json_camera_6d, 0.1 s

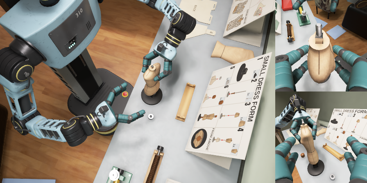R -21 32 753, 83 -46 31, 53 81 -25, 100, tips 19 -58 132, 19 59 132, -19 59 132, -19 -59 132. L 58 -71 839, -49 80 34, -75 -58 30, 42, tips 19 29 130, 19 -29 131, -19 -30 131, -19 30 131. Base. Camera 961, -6 -39 -92
{"right": {"position": [-0.021, 0.032, 0.753], "rotation": [0.137, -0.373, -0.918, 0.534, 0.808, -0.249], "gripper": 0.100, "thumb": [0.019, -0.058, 0.132], "index": [0.019, 0.059, 0.132], "middle": [-0.019, 0.059, 0.132], "ring": [-0.019, -0.059, 0.132]}, "left": {"position": [0.058, -0.071, 0.839], "rotation": [-0.440, 0.110, -0.891, -0.754, -0.584, 0.300], "gripper": 0.042, "thumb": [0.019, 0.029, 0.130], "index": [0.019, -0.029, 0.131], "middle": [-0.019, -0.030, 0.131], "ring": [-0.019, 0.030, 0.131]}, "base": [0.000, 0.000, 0.000]}

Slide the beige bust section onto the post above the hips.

{"right": {"position": [-0.012, 0.057, 0.793], "rotation": [0.223, -0.461, -0.859, 0.557, 0.783, -0.275], "gripper": 0.083, "thumb": [0.019, -0.047, 0.131], "index": [0.019, 0.048, 0.132], "middle": [-0.019, 0.048, 0.132], "ring": [-0.019, -0.048, 0.132]}, "left": {"position": [0.067, -0.084, 0.834], "rotation": [-0.440, 0.112, -0.891, -0.754, -0.585, 0.299], "gripper": 0.047, "thumb": [0.019, 0.033, 0.131], "index": [0.019, -0.033, 0.131], "middle": [-0.019, -0.034, 0.131], "ring": [-0.019, 0.034, 0.131]}, "base": [0.000, 0.000, 0.000]}
